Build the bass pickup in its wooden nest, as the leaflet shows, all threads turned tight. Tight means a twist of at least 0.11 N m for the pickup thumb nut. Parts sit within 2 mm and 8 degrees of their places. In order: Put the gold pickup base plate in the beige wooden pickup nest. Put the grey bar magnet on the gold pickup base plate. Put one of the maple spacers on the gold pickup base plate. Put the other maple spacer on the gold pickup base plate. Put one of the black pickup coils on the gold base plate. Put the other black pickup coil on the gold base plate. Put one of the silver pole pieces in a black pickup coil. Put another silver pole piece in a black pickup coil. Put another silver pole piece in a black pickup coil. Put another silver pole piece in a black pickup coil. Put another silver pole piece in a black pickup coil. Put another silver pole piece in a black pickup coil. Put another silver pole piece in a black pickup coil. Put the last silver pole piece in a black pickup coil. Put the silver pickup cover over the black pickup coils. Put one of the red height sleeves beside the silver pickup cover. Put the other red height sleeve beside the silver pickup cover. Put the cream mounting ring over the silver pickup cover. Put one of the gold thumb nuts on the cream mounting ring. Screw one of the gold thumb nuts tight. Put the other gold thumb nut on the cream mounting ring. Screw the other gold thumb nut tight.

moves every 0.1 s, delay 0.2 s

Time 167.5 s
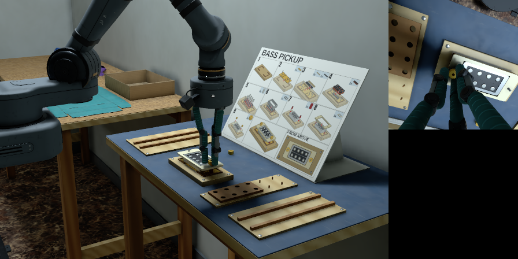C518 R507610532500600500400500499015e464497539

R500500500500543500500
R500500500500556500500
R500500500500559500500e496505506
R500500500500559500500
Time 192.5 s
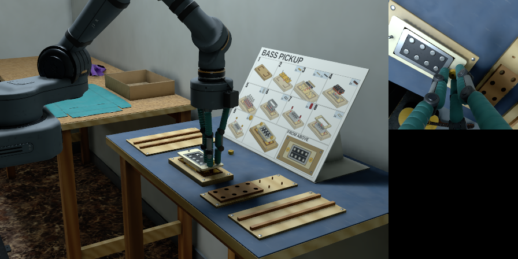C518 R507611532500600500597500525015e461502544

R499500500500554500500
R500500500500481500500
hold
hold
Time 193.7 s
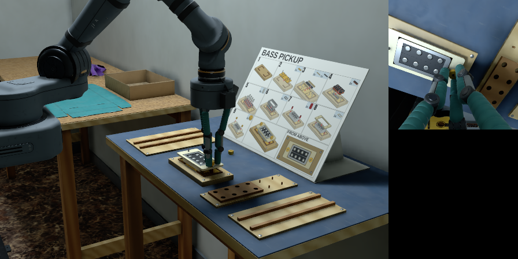C518 R506611532500600500600500509014e461502544

R500500500500503500500
R500500500500507500500
R501500500500511500500
R501500500500513500500
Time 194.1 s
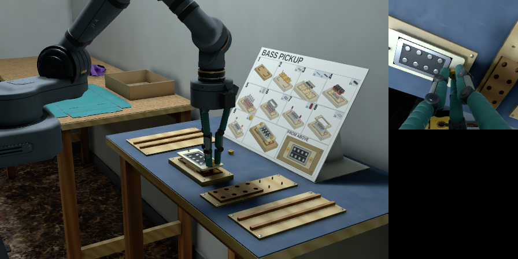C518 R506611532500600500600500507014e461502544

R501500500500511500500
R500500500500508499500
R500500500500506499500
R500500500500504500500
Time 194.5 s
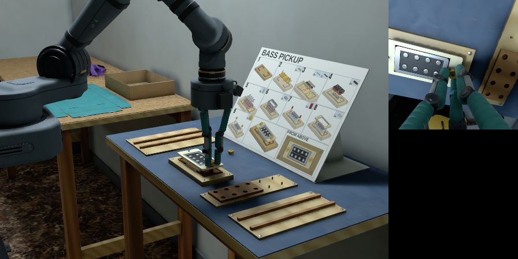C518 R506611532499600500600501492014e461502544

R501500500500504500500
R501500500500505500500
R501500500500506500500
R501500500500509500500
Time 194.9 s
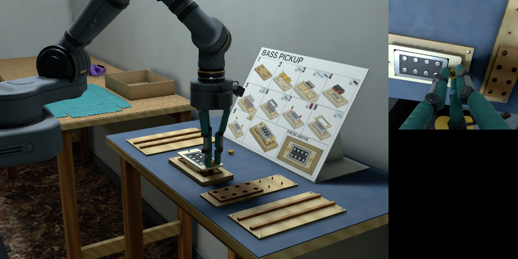C518 R506611532500600500599500485014e461502544

R501500500500510500500
R501500500500508500500
R501500500500506500500
R501500500500505499500
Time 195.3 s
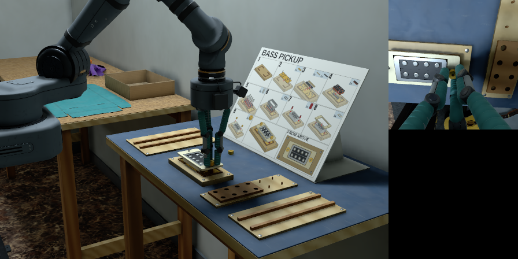C518 R506611532500600500597500475014e461502544

R500500500500499500500
hold
hold
hold
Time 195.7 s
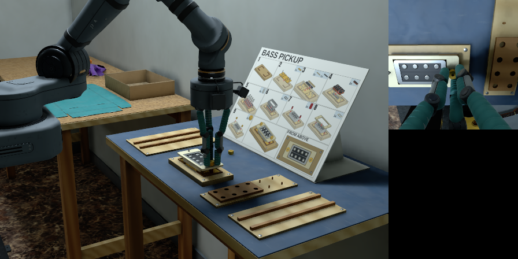C518 R507611532500600500595500469014e461502544

hold
R500500500500503500500
R500500500500507500500
R500500500500508500500
R500500500500508500500
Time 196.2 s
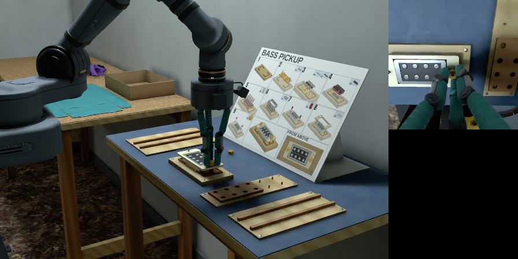C518 R507611532500600500595500469014e461502544

R500500500500506500500
hold
hold
hold
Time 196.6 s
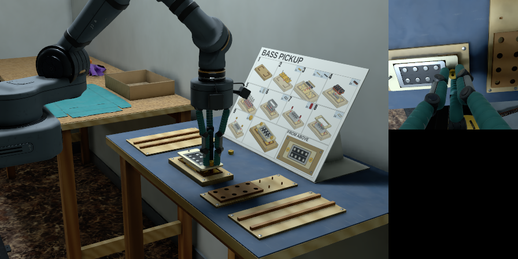C518 R506611532500600500592501460014e461502544

hold
hold
R501501500
hold
hold
R501501500500500500511
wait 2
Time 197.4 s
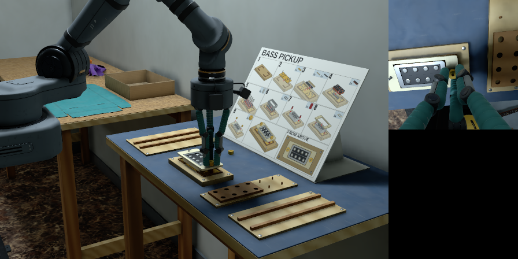C518 R506611532499600500591501459014e461503544

hold
hold
hold
R499495500
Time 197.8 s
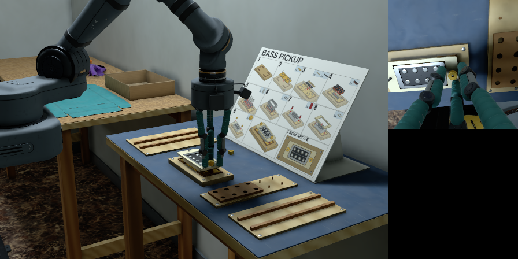C518 R507612532499600500591501460025e461503544

R499487500
R500484504500492500503
R504488509500480500500
R505494514500472500500
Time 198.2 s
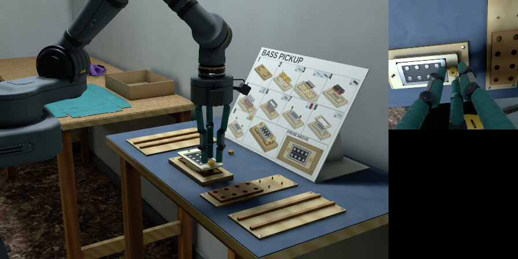C518 R506609532499600500591501459025e460501544

R506498516500468500500
R505500516500467500500
R505500515500467500500
R506500516501467500500
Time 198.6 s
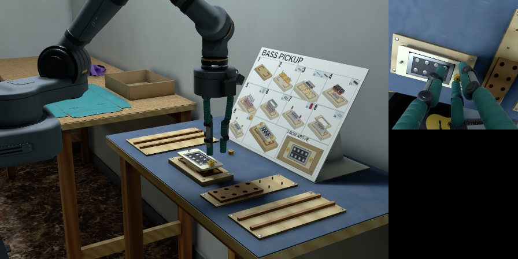C518 R509605538500600500600500503028e460500547

R506500517501466500500
R506500516500466500500
R506500515500467500500
R506500516500467500500
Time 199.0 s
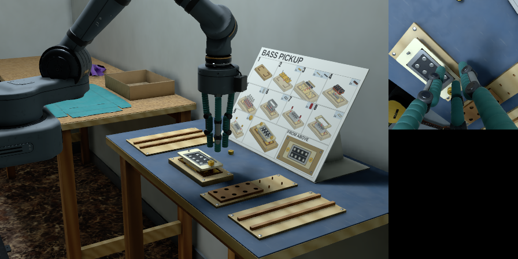C518 R511605545500600500589500546028e462500550

R506500516501466500500
R506500516501467500500
R506500516501467500500
R505500516500467500500
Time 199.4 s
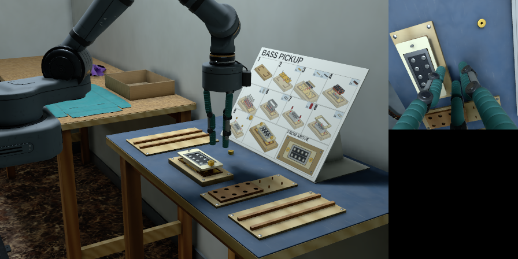C518 R513605551499600500555500584028e464501552

R505500515500467500500
R506500516501467500500
R506500516501467500500
R506500516500467500500
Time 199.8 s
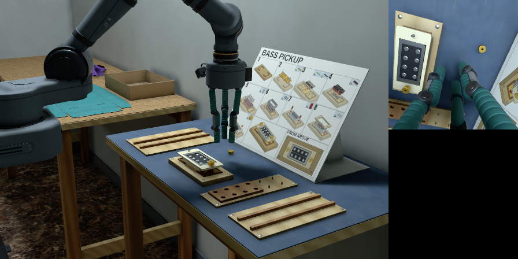C518 R516605559499600500500500600028e466501555

R506500515500467499500
R505500516501467500500
R505500516501467500500
R506500515500467500500
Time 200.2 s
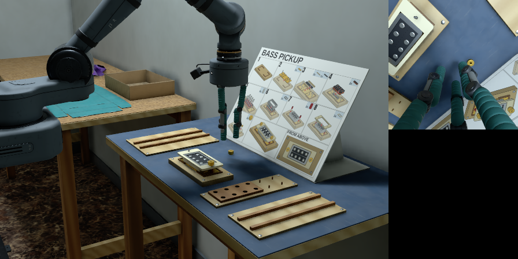C518 R519605566500600500452500588028e468502558

R505500515500469500500
R505505512501475500500
R503514508501482499500
R502518504500490499500
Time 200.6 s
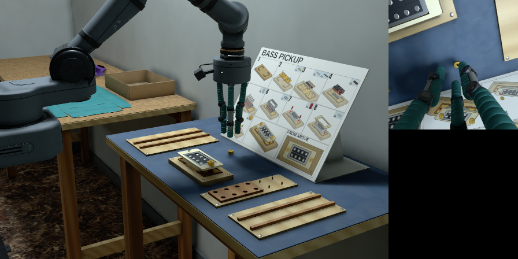C518 R521605572499600500419499559028e471504560

R500516502
R500511501
hold
R500501499
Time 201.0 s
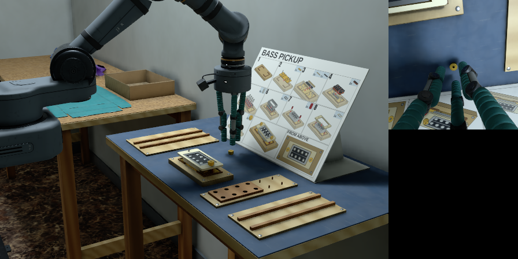C518 R522613575500600500410500544028e473507562

hold
hold
R500505500
R499510500500499501500
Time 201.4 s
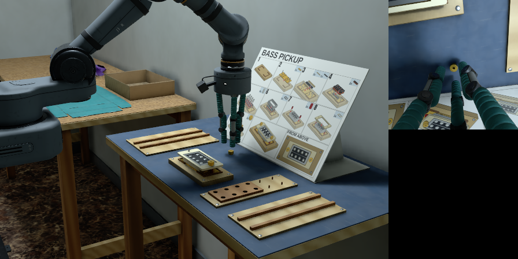C518 R522613574500600500410500544028e474507562

R499513500
R501512500
R500510500
R500507501501500499472
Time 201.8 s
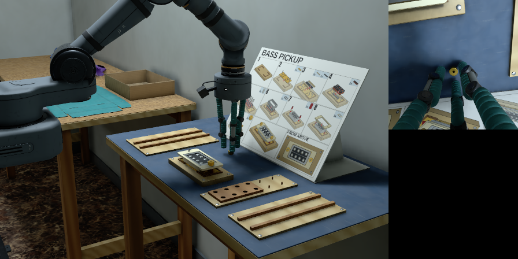C518 R522617574499600500410499543028e475509562

hold
R500501500500500500500
hold
hold
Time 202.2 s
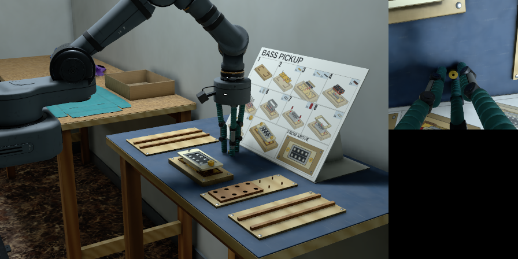C518 R522620575500600501410499544021e476510562

hold
hold
hold
R500499500
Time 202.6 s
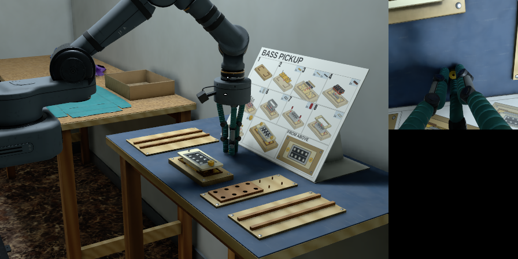C518 R521620575499600501410499544014e477511562

R500492500
R500483499
R498472498500498500500e487488499
R495465497500494500500
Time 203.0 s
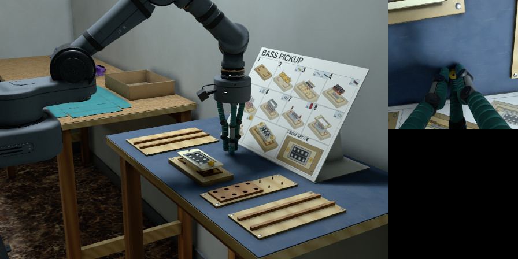C518 R522618575499600501410499544014e476510562

R487473493500484500500
R480486488499474501500
R478496486500470501500
R477499486500469501500
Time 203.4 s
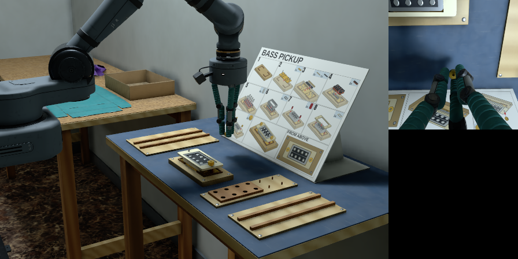C518 R517606572500600501404500527014e469503560

R477500486500469500500
R477500486499469500500
R476500486499469501500
R477500486500470501500
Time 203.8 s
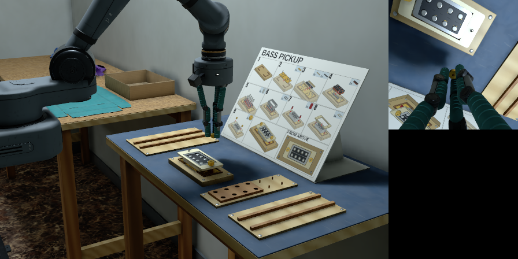C518 R508605566500600501402500480014e462496556

R478500486500470501500
R479500487500471501500
R481501489499476500500
R485503492499481500500
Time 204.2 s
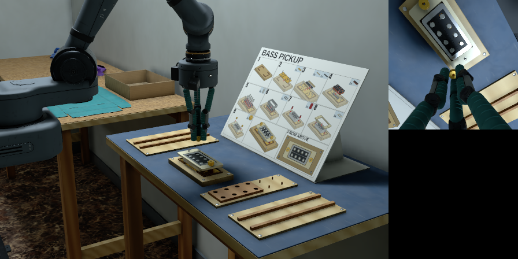C518 R498605560499600501421500439014e456492552

R492506495500489501500
R498509498500496501500
R500507500
hold
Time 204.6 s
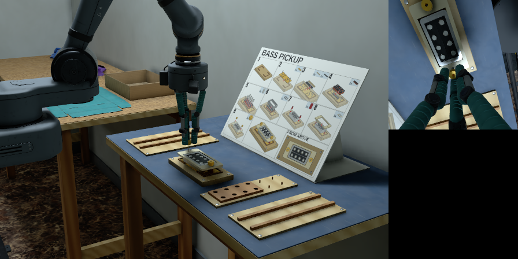C518 R492607557499600500438500422014e453490550

hold
hold
hold
R501502500
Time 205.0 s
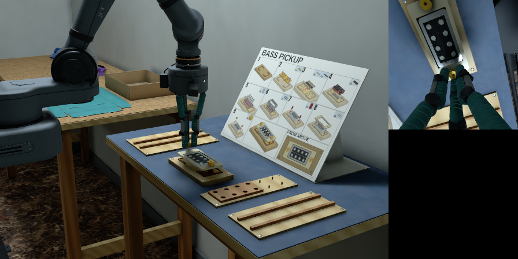C518 R492608557499600500438499422014e454490550

R501503500501500499500
R501504500
R500504500
R500504500
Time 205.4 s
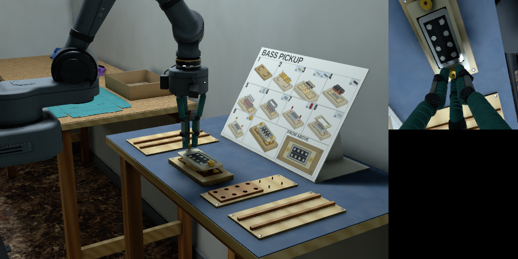C518 R493609557500600501438500422014e455491550

R500504500
hold
hold
R500501500500500500510
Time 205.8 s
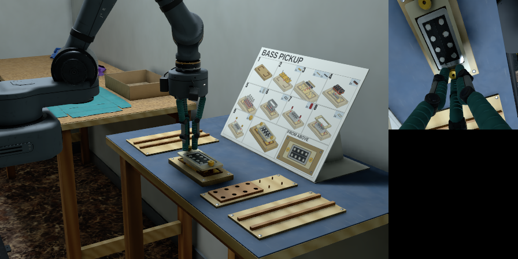C518 R492610557500600501438500422014e456491550

hold
R500501500500504500500
R500501500500523500500
R500500500500544500500
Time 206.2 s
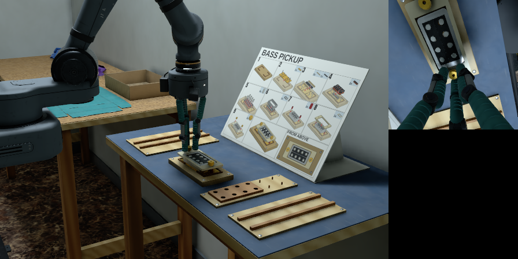C518 R493611557500600501437500422021e456491550

R500500501500553500490
R500500501500554501500
R500500500500555501500
R501500499500555500500
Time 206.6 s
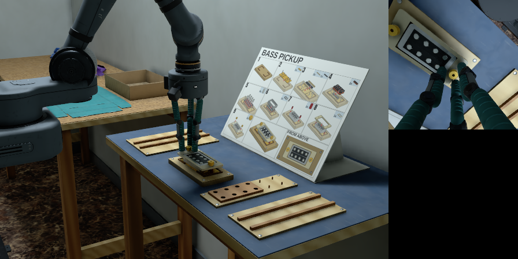C518 R492611557500600501403500475022e455492551

R501500500500555500497
R501500500500555500500
R501500500500555500500
R501499500500554500500
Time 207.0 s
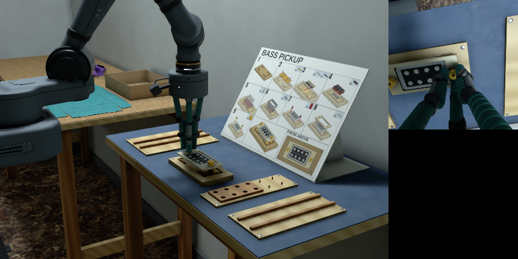C518 R492611557499600501411499546015e455492553

R501499500500554500500
R501500500500554500500
R501500500500555500500e494504506
R501499500500555500500
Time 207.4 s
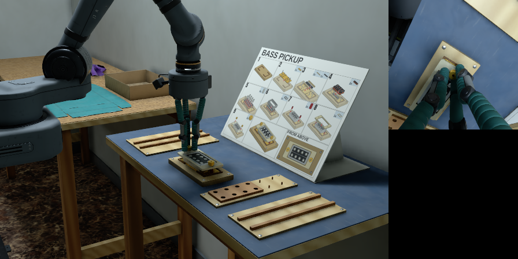C518 R492611557499600501485499599015e453493555

R501499500500554500500
R501500500500555500500
R501500500500555500500
R501500500500555500500
